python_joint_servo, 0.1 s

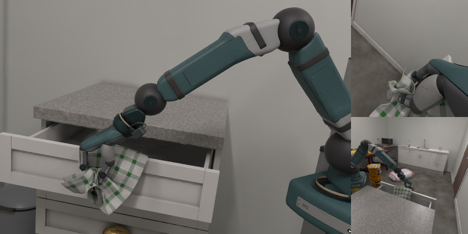R joints 33 31 98 14 7, 589 -325 827, 4 6 -100, 78 -62 0, 0, tips 18 34 123, 22 51 124, 4 45 125. Torso joints 474. Camera 922 394 1200, -59 -77 -25, -80 58 12
arm.servo_j([0.581, 0.543, 1.713, 0.239, 0.117])
arm.gripper.move(0.000)
arm.move_thumb(0.018, 0.034, 0.123)
arm.move_index(0.022, 0.051, 0.124)
arm.move_middle(0.004, 0.045, 0.125)
torso.move(0.474)

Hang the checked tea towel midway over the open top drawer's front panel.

arm.move_thumb(0.019, 0.064, 0.110)
arm.move_index(0.019, 0.034, 0.114)
arm.move_middle(0.005, 0.036, 0.118)
